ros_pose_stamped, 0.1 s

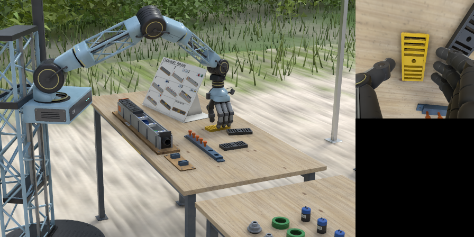R 773 387 44, 2 -1 -100, 62 -78 2, 78, tips 0 -52 176, 30 49 178, 0 49 178, -30 49 178. Base. Camera 990 -2410 925, -14 94 -30, 99 15 0
pose: {position: {x: 0.7731, y: 0.3866, z: 0.0436}, orientation: {x: 0.944, y: 0.330, z: 0.006, w: 0.009}}
gripper: {position: 0.0781}
thumb: {thumb_x: 0.0000, thumb_y: -0.0520, thumb_z: 0.1761}
index: {index_x: 0.0303, index_y: 0.0495, index_z: 0.1782}
middle: {middle_x: 0.0000, middle_y: 0.0494, middle_z: 0.1781}
ring: {ring_x: -0.0303, ring_y: 0.0489, ring_z: 0.1782}
base: {forward: 0.0000, left: 0.0000, turn_left: 0.000}

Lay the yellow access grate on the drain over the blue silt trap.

pose: {position: {x: 0.7721, y: 0.3876, z: 0.0314}, orientation: {x: 0.944, y: 0.330, z: 0.005, w: 0.013}}
gripper: {position: 0.0693}
thumb: {thumb_x: 0.0000, thumb_y: -0.0478, thumb_z: 0.1760}
index: {index_x: 0.0303, index_y: 0.0445, index_z: 0.1782}
middle: {middle_x: 0.0000, middle_y: 0.0444, middle_z: 0.1781}
ring: {ring_x: -0.0303, ring_y: 0.0439, ring_z: 0.1782}
